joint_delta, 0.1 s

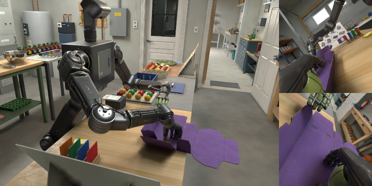R joints 54 34 -72 86 79 -51 -29, 486 -69 17, 0 1 -100, 32 95 1, 57, tips 15 10 124, 21 82 125, 4 83 125, -13 84 121, -27 86 109. L joints 10 36 -15 97 107 -75 -72, 373 134 68, -4 -57 -82, -10 82 -56, 96, tips 15 10 124, 21 -104 125, 4 -104 125, -12 -104 122, -28 -102 103. Torso joints 445. Base. Camera 594 -1028 617, -26 90 -34, 96 29 3

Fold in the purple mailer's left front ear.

R489495496480508506474496t491506499i500500501m501504502r500501500l500500500 L563480481445494483505500t500500500i500501500m500500500r500500500l500500500 B500500500
